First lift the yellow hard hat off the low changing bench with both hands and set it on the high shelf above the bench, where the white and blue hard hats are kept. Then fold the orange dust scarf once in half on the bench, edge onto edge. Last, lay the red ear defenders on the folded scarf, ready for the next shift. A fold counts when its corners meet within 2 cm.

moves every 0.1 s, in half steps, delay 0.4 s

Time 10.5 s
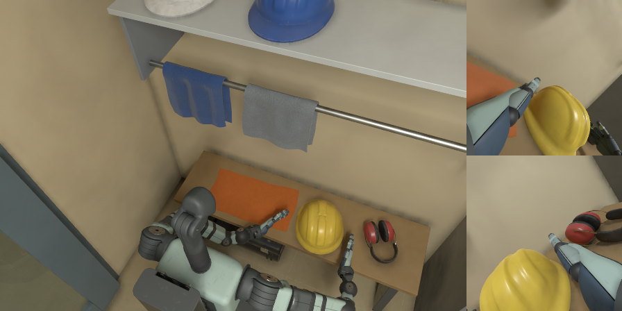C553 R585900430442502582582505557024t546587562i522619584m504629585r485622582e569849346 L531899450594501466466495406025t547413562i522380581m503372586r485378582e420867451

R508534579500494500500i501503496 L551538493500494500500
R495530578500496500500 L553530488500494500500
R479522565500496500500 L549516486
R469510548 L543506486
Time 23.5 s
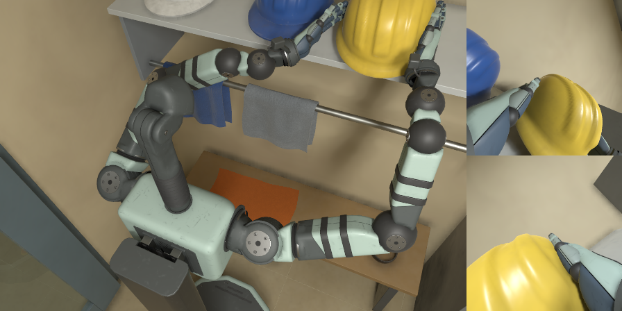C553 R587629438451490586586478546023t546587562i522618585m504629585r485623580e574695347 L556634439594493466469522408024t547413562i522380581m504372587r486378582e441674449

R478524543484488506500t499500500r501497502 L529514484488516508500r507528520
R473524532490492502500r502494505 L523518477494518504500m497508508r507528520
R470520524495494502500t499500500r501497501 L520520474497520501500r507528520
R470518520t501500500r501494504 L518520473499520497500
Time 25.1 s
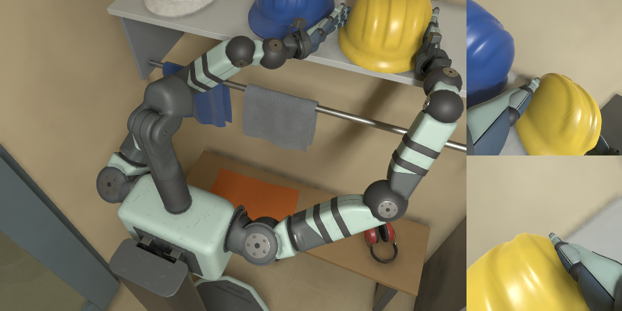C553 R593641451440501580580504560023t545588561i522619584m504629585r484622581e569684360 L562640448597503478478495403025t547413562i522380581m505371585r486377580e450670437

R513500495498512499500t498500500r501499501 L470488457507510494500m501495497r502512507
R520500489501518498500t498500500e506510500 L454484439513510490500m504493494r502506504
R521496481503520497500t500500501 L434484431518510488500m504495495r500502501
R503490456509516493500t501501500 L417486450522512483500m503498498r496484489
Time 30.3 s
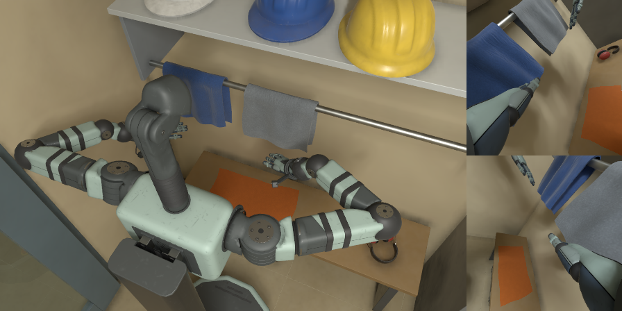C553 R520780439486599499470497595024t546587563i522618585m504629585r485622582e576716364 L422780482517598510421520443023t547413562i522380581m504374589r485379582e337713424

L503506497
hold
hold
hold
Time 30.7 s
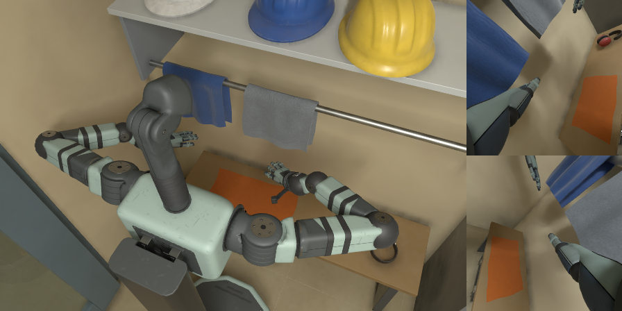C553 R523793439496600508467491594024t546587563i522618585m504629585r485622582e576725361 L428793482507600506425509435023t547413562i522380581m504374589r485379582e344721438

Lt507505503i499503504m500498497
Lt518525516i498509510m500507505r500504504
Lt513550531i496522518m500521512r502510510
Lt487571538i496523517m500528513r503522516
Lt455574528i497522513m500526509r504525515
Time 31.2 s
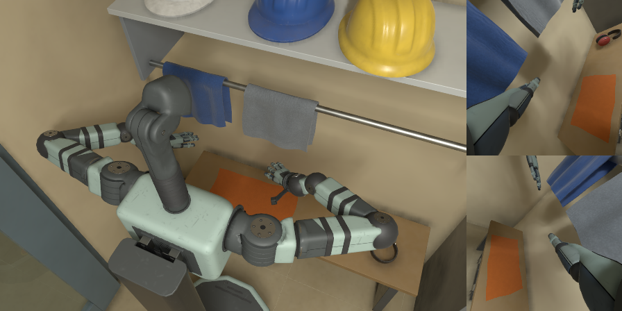C553 R523793439497600508467492594024t546587563i522618585m504629585r485622582e576725361 L428793482507600505424509435023t547413562i522380581m504374589r485379582e345721439

Lt457553512m500514503
Lt471529501m500508501r501511505
Lt489513497
Lt493506498
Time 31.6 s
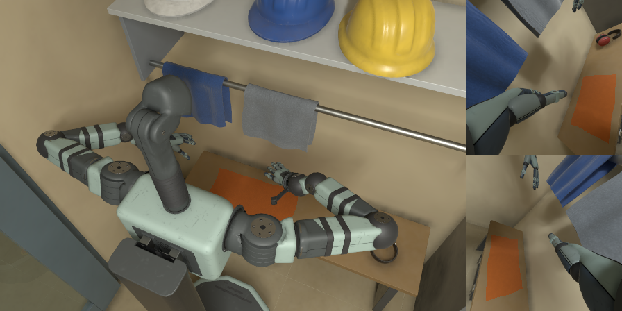C553 R523793439497600508467492594024t546587563i522618585m504629585r485622582e576725361 L428793482507600506424509435056t555469598i518401600m504398603r488394595e345721439

Rt508495503i499499501m500499502 Lt494502499
Rt519475515i498490509m500491509r501496504
Rt514450531i496480516m499477517r502488511 Lt498500500
Rt487429538i496477515m499471516r503478516
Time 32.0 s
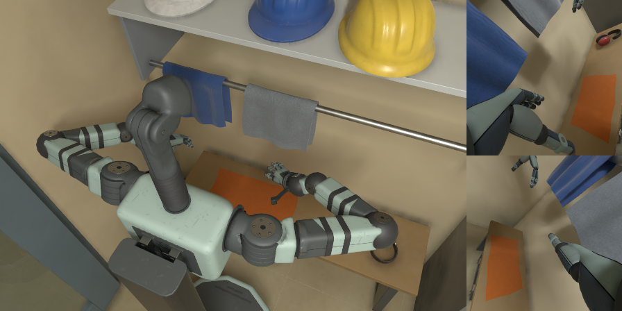C553 R523793439497600508467492594024t546587563i522618585m504629585r485622582e576725361 L428793482507600506424509435081t518509604i517411604m504410605r489409602e345721439

Rt455425528i498482509m500473511r503475515
Rt455450514i499491504
Rt471470500m500490501r501489505
Rt489487497m500495500r501495502
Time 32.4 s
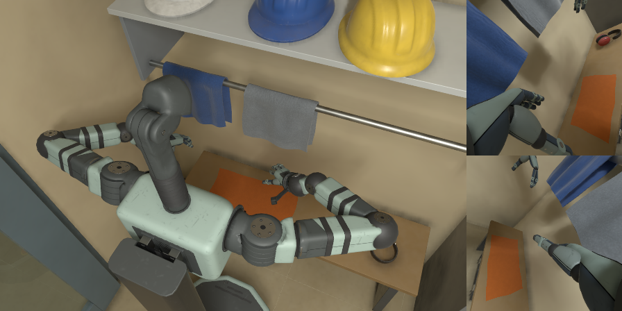C553 R523793439497600508467492594039t564556583i519602598m504614598r486614589e576725361 L428793482507600506424509435081t513510603i517411604m504410605r489410602e345721439

Rt493494498
hold
R499502497 L499502497
R499508497e501510498 L499508497e502510501
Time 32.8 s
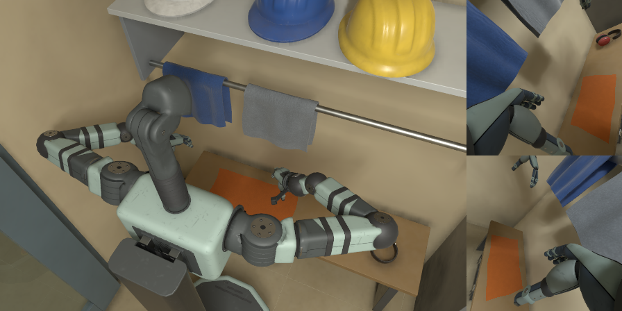C553 R523793439497600508467492594081t519493605i518590604m504591605r489592602e576725361 L428793482507600506424509435081t513510603i517411604m504410605r489410602e345721439

R499514497e501518498 L499514497e502518501
R501520498t499500500e501524498 L501522498e499528502
R501528498e500530500 L501528498e501532503
R501536498e500534500 L499534497e501534503
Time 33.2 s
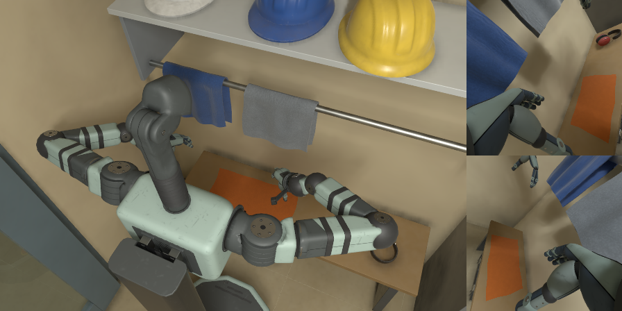C553 R523794439497600508467492594081t514490603i518590604m504590605r490590602e576725361 L428794482507600505424509435081t513510603i517411604m504410605r489410602e345721439

R501540498e500536500 L500538500e500536504
R499544497e499538502 L499544497e500540504
R499542497e499540502 L501542498e501540503
R501534498e500536500 L501534498e501536503
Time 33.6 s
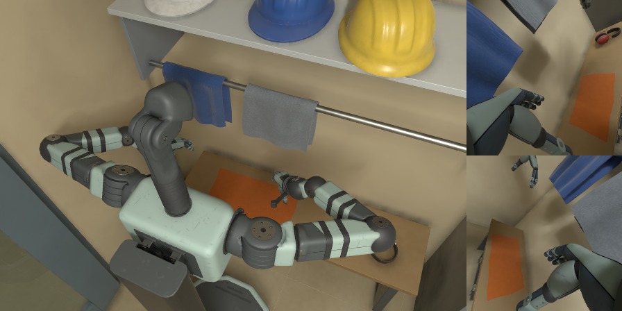C553 R523799439497600508467492594081t512490603i518590604m504590605r490590602e576730361 L428799482507600505424509435081t513510603i517411604m504410605r489410602e345726439

R501532498e500534500 L499532497e501534503
R499532497e500532500 L499530497e499536502
R499532497e500534500 L499530497e499536502
R499530497e500534500 L500532496e501534503
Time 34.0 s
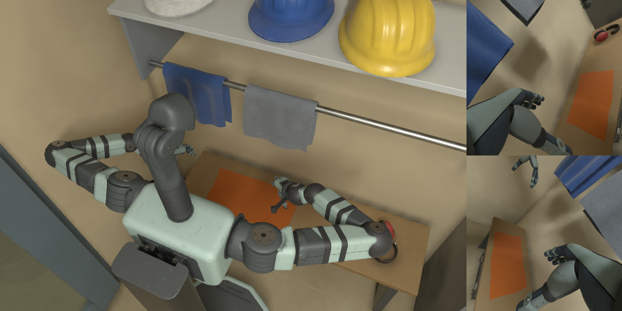C553 R523808439497600508467492594081t512490603i518590604m504590605r490590602e576738361 L428808483507600505424509435081t513510603i517411604m504410605r489410602e345734439

R501532498e500534500 L501532498e501534503
R501534498e499534502 L501534498e501536503
R501532498e501532503 L499532497e501536503
R499540497e501540503 L499540497e501540503
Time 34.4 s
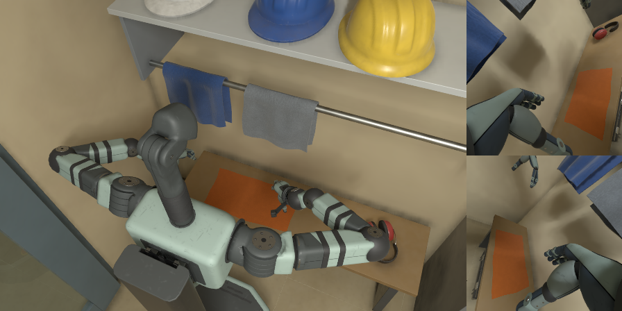C553 R523815439497600508467492594081t512490603i518590604m504590605r490590602e576745361 L428815482507600505424509435081t513510603i517411604m504410605r489410602e345741439

R499544497e500546500 L500544500e501546503
R498542499e500546500 L501542498e502546501
R500536500e500538500 L499536497e500540500
R501532498e500532500 L499530497e502534501
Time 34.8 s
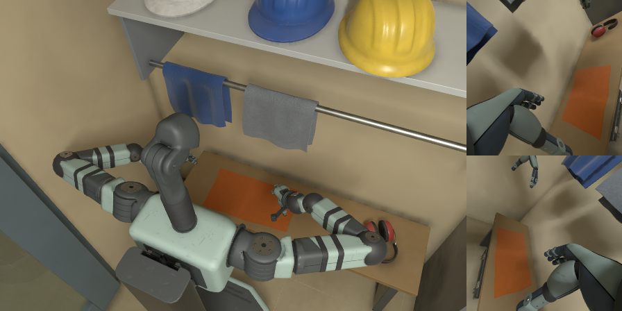C553 R523822439497600508467492594081t512490603i518590604m504590605r490590602e576752361 L428822482507600506424509435081t513510603i517411604m504410605r489410602e345748439

R499530497e501532503 L501530498e501532503
R499534497e500534500 L501534498e500536504
R501536498e500536500 L500534500e501538503
R501534498e500534500 L499534497e499538502
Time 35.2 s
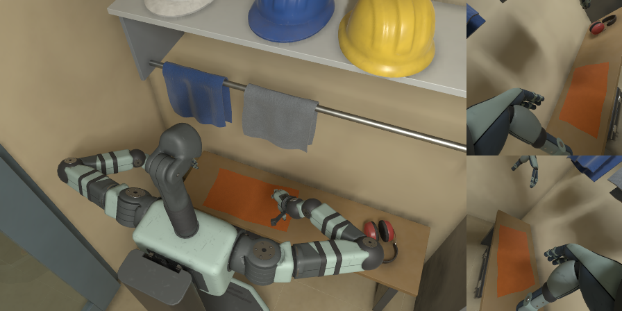C553 R523831439497600508467492594081t512490603i518590604m504590605r490590602e576761361 L428831482507600505424509435081t513510603i517411604m504410605r489410602e345757439

R501534498e500536500 L499534497e502538501
R499534497e500536500 L499534497e502536501
R499534497e500534500 L500532500e501534503
R500532500e499532502 L501532498e500534504
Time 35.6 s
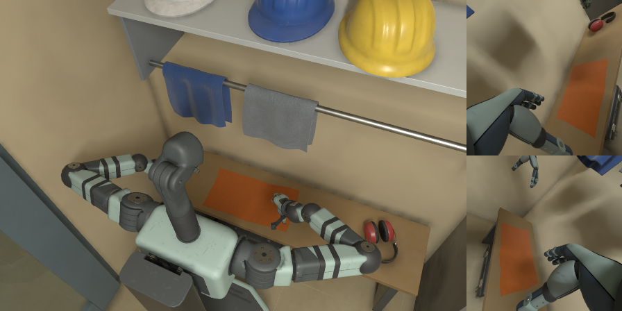C553 R523838439497600508467492594081t512490603i518590604m504590605r490590602e576769361 L428838483507600506424509435081t513510603i517411604m504410605r489410602e345764439

R500532500e501532503 L501532498e501534503
R499530497e500534500 L499532497e500534500
R499530497e500532500 L499530497e500534500
R501532498e500532500 L499530497e501532503
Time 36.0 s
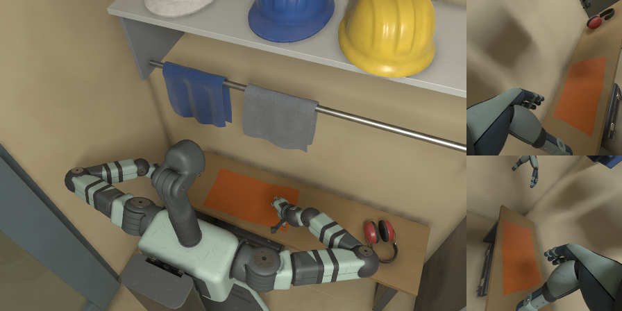C553 R523845438497600508467492594081t512490603i518590604m504590605r490590602e576776361 L428845482507600505424509435081t513510603i517411604m504410605r489410602e345771439

R500532500e499532502 L501530498e501534503
R498530499e501532503 L500530500e501534503
R499532497e500534500 L499536497e501536503
R501534498e500536500 L500532500e501536503
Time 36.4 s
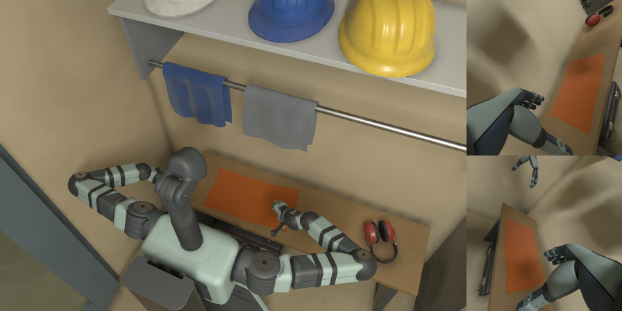C553 R523852439497600508467492594081t512490603i518590604m504590605r490590602e576783361 L428852482507600505424509435081t513510603i517411604m504410605r489410602e345778439

R501536498e500536500 L501534498e501536503
R501532498e500534500 L501532498e502536501
R499534497e500534500 L499534497e499536502
R501534498e500534500 L499534497e500536500
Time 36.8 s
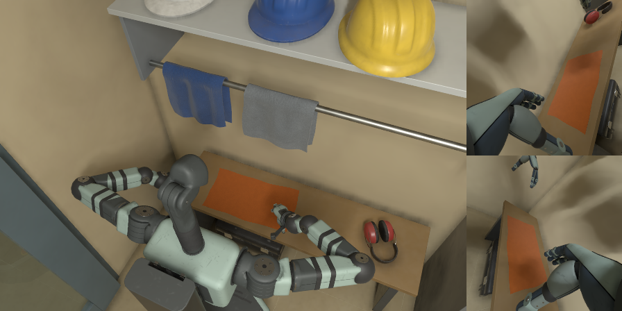C553 R523859439497600508467492594081t512490603i518590604m504590605r490590602e576790361 L428859482507600505424509435081t513510603i517411604m504410605r489410602e345785439

R500532500e501534503 L500530500e499534502
R500532500e500536500 L501534498e501536503
R499534497e500536500 L500534500e501536503
R499536497e500536500 L499536497e501536503
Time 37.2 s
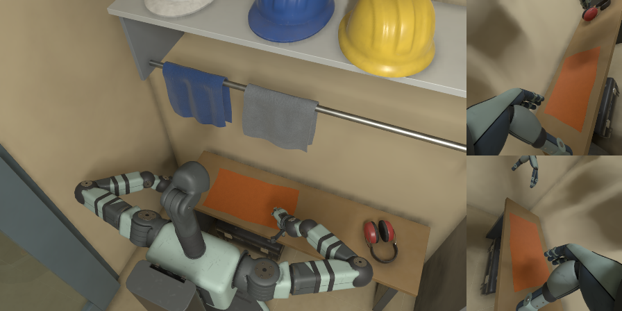C553 R523867438497600508467492594081t512490603i518590604m504590605r490590602e576797361 L428867482507600505424509435081t513510603i517411604m504410605r489410602e345793439

R501532498e500534500 L500532500e499536502
R500536500e500536500 L499534497e499538502
R500534500e500534500 L499534497e499538502
R499534497e500534500 L499532497e499536502
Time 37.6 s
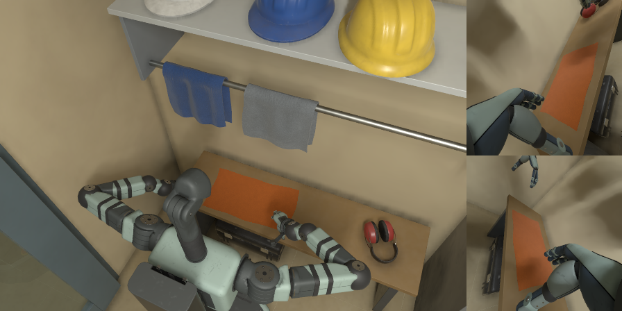C553 R523874438497600508467492594081t512490603i518590604m504590605r490590602e576804361 L428874482507600506424509435081t513510603i517411604m504410605r489410602e345800439

R499534497e500534500 L500534500e501536503
R501532498e500534500 L500532500e501534503
R500532500e500534500 L501532498e501534503
R500532500e502534501 L501530498e499534502
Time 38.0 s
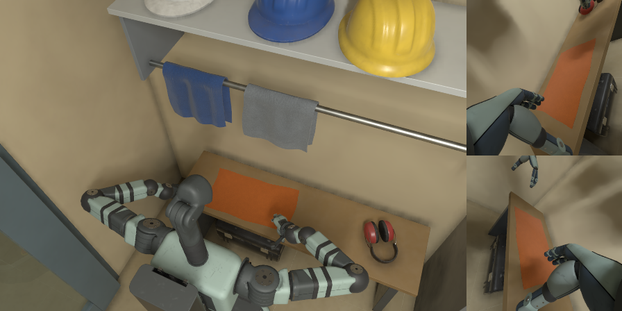C553 R523882439497600508467492594081t512490603i518590604m504590605r490590602e576814361 L428882482507600505424509435081t513510603i517411604m504410605r489410602e345809439

R501528498e502532501 L499528497e500534500
R499522497e501530498 L500522500e498534499
R499516497e500522500 L501516498e500524500
R500510500e500512500 L499510497e499514502
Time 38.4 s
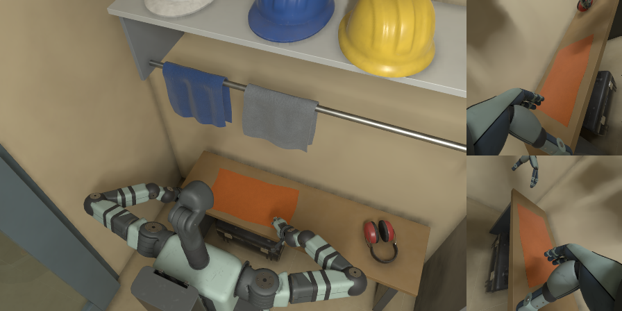C553 R523888439497600508467492594081t512490603i518590604m504590605r490590602e576819361 L428888482507600505424509435081t513510603i517411604m504410605r489410602e345815439

hold
hold
hold
hold
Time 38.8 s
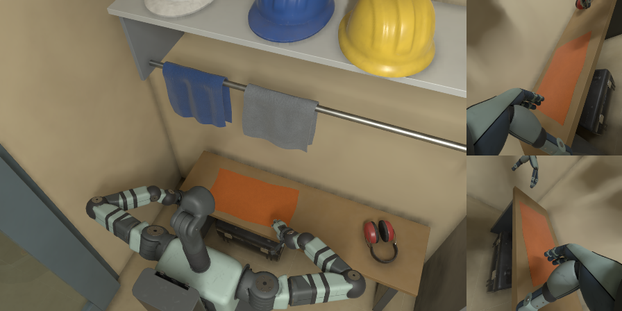C553 R523893438497600508467492594081t512490603i518590604m504590605r490590602e576825361 L428893482507600505424509435081t513510603i517411604m504410605r489410602e345821439

R503508508498500499500t500502500i500494501m500497500r500498500 L504510506499498502500t500493501i500502501m500503500r500503500
R507516518496500498500t500505501i500491501m500493500r500494500 L507518514498498504500t500489501i500506501m500507500r500506500
R511522526494498498500t500508501i500489501m500490500r500491500 L511524520495500507500t500487501i500509501m500509500r500509500
R514524528493500497500t500510501i500489500m500489500r500490500 L512526523495500507500t500488500i500510500m500510500r500510500
R515526530493500497500t500511500i500489500m500489500r500489500 L512526523495500507500t500489500i500510500m500511500r500511500
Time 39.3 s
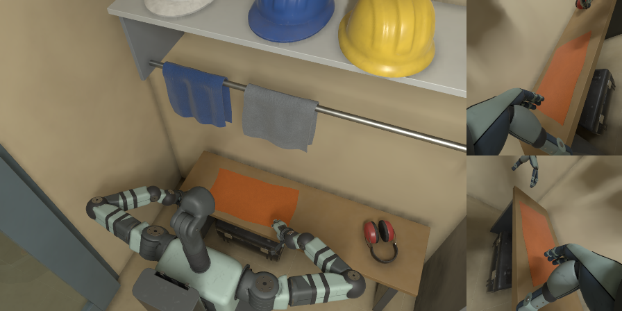C553 R523893439497600508467492594081t512490603i518590604m504590605r490590602e576826361 L428893482507600506424509435081t513510603i517411604m504410605r489410602e345821439

R514526530493500497500t500511500i500489500m500489500r500489500 L510526522495500507500t500494500i500510500m500511500r500511500
R514526530493500497500t500511500i500495500m500493500r500489500 L511526524495500507500t500494500i500510500m500511500r500511500e530510532
R515526530493500497500t500505500i500496500m500495500r500496500 L511528524495500507500i500505500m500505500r500504500e532512531
R515526530493500497500t500504500m500496500r500496500 L511526524495500507500t500499500i500501500r500504500
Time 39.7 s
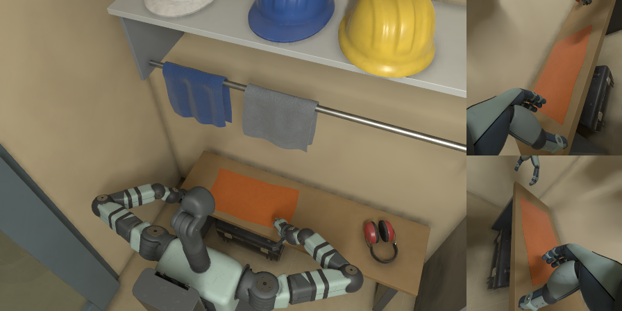C553 R525897443499600504466496594068t513498605i518577605m504580605r490581602e575826367 L430898486503600503425504434065t513497604i517420605m504419605r489419602e349825444

R514526530493500497500t500504500i500497500m500499500 L511528520492500508500t500489499i500505500m500502500
R514526530493500497500t501518497i500489498m500495499 L512526523495500507500t499500500i500501500m500501500r500501500
R514526530493500497500t500501500i501500500m500499500 L510526522495500507500t500492499i500505499m500503499r500501500
R514524528494500498500i500503500 L508526517496500505500t500504500i500499500m500501500
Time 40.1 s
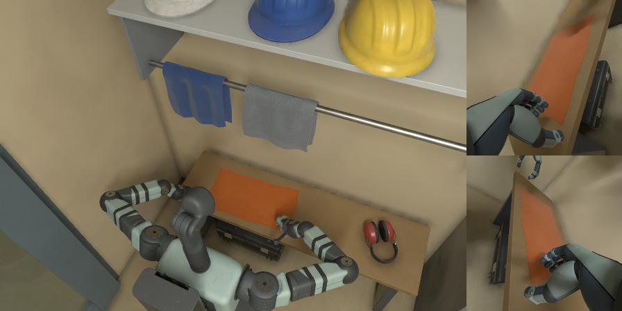C553 R528903450501600498466502594046t513510605i518568605m504569605r490569602e573828375 L432904491498600499425498434045t513489604i517432605m504431605r489431603e354828450

R511524524494500498500i500506501 L508524512498500504500i500499500
R507524518 L505522509498500504500
R506524511496500498500 L502520505
R504522506 L501518503
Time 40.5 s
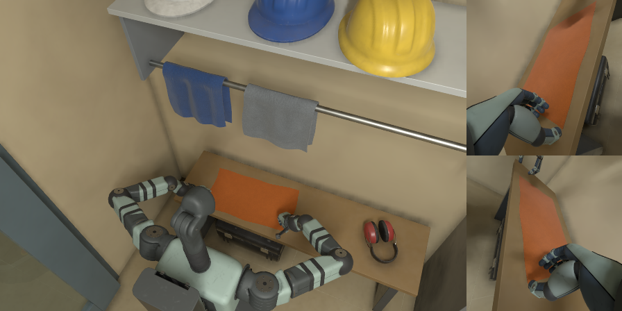C553 R531909456503600492466508594030t513520604i518560604m504565605r490567602e570829383 L434910496493600494425491435038t512485604i517434605m504433605r489433603e361831455

R501518503 L500516500
R500516500 L501514498
R501516498 L501512498
R501516498e496518500 L500514500
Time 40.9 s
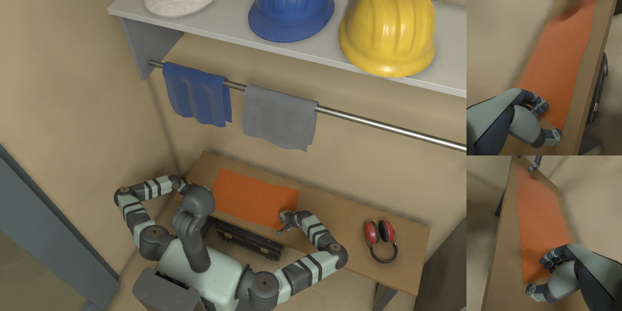C553 R533914460504599489466512593041t512513605i518566605m504566605r490567602e567831388 L435915498491599492425488435041t513487604i517434605m504433605r490433603e365834457

R501514498 L500512500
R500514496 L499510497
Lm499499500
hold
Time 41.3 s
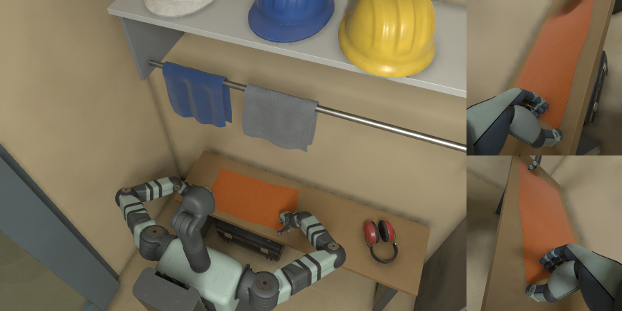C553 R534918461504599488466512593041t512513605i518566605m504566605r490567602e566833389 L435918498491599492425488435041t513487604i517434605m504433605r490433603e366835458

Ri500503501m499502501 Li501498501m499498501
Ri500504501 Li501497501
R497508486m499503501 L495506491
R494504478i500505501m500503501 L491506485i501496501m500498501
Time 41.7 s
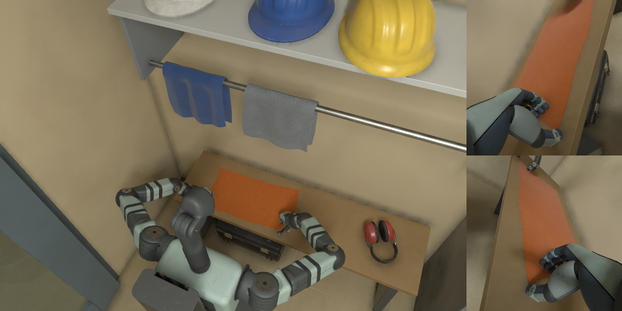C553 R533918462504599490466511594039t512513605i518564605m504565605r490567602e566834389 L436919499492599493425489435040t513487604i517436605m503435605r490433603e366836458

R490504467 L489506476
R487504460i501502500 L486506470m500499500
R483506454 L485506468
R483506454500500500500i501500500 L484508467500500500500
R483510452513500505500i501499500 L484512465508500491500i501500499m500501500
